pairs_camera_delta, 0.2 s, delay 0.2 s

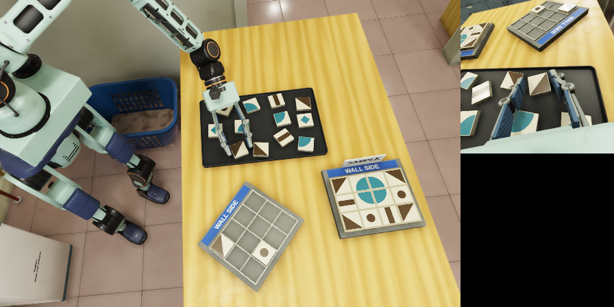R 23 -28 956, 34 92 19, -93 36 -8, 55. Base. Camera 880, -9 -43 -90

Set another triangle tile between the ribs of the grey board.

position x=+0 y=+0 z=+0 grip=-18
